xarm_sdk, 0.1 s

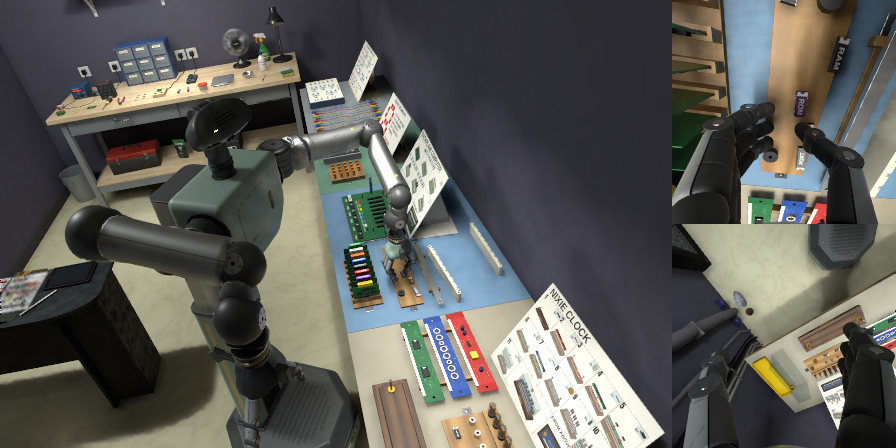R 429 -524 451, 0 0 -100, 0 100 0, 126, tips 0 -75 145, 23 74 147, 0 74 147, -23 74 147. L 442 276 50, -1 -1 -100, 86 52 -1, 23, tips 0 22 145, 23 -19 147, 0 -19 146, -23 -19 147. Base. Camera 789 -895 1188, -35 73 -59, 93 34 -13
right.set_servo_cartesian([429.1, -524.0, 451.2, 179.9, -0.1, 180.0])
right.set_gripper_position(850)
right.move_thumb(0.0, -75.3, 145.1)
right.move_index(23.0, 73.6, 146.7)
right.move_middle(0.0, 73.6, 146.7)
right.move_ring(-23.0, 73.6, 146.7)
left.set_servo_cartesian([442.5, 276.2, 50.3, -179.5, 0.3, 121.2])
left.set_gripper_position(158)
left.move_thumb(0.0, 21.7, 145.4)
left.move_index(23.0, -19.2, 147.0)
left.move_middle(0.0, -19.4, 146.3)
left.move_ring(-23.0, -19.0, 146.7)
base.move(0.0, 0.0, 0.0)

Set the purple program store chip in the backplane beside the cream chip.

right.set_servo_cartesian([429.0, -524.1, 451.1, 180.0, -0.1, 180.0])
left.set_servo_cartesian([442.9, 279.0, 55.6, -179.5, 0.3, 121.2])
left.set_gripper_position(157)
left.move_thumb(0.0, 21.8, 145.1)
left.move_index(23.0, -19.3, 147.1)
left.move_middle(0.0, -19.3, 147.1)
left.move_ring(-23.0, -18.8, 146.6)
base.move(0.1, -0.1, 0.0)
